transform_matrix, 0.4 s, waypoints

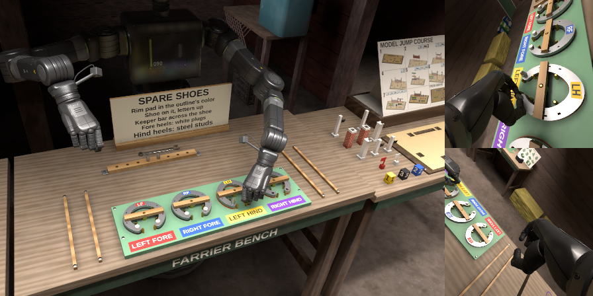R 524 -357 301, 0 1 -100, 94 35 0, 10, tips 17 29 106, 17 65 108, 7 43 74, -10 40 66, -22 39 59. L 615 116 36, 0 0 -100, -59 81 0, 3, tips 18 -34 106, 18 -58 108, 6 -45 63, -10 -42 56, -22 -42 51. Base. Camera 1396 -404 920, -72 37 -59, 40 91 7
right matrix: -0.346 0.938 -0.002 0.524 0.938 0.346 0.007 -0.357 0.007 0.000 -1.000 0.301; gripper: 0.010; thumb: 0.017 0.029 0.106; index: 0.017 0.065 0.108; middle: 0.007 0.043 0.074; ring: -0.010 0.040 0.066; little: -0.022 0.039 0.059
left matrix: -0.805 -0.593 0.004 0.615 -0.593 0.805 0.004 0.116 -0.006 0.001 -1.000 0.036; gripper: 0.003; thumb: 0.018 -0.034 0.106; index: 0.018 -0.058 0.108; middle: 0.006 -0.045 0.063; ring: -0.010 -0.042 0.056; little: -0.022 -0.042 0.051
base: 0.000 0.000 0.000

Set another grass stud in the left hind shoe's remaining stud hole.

right matrix: -0.345 0.938 -0.002 0.525 0.938 0.345 0.008 -0.357 0.008 0.001 -1.000 0.301; ring: -0.010 0.041 0.066; little: -0.021 0.039 0.059
left matrix: -0.863 -0.505 0.003 0.615 -0.505 0.863 0.005 0.115 -0.005 0.002 -1.000 0.039; gripper: 0.000; thumb: 0.018 -0.041 0.103; index: 0.019 -0.050 0.104; middle: 0.006 -0.044 0.062; little: -0.021 -0.041 0.052
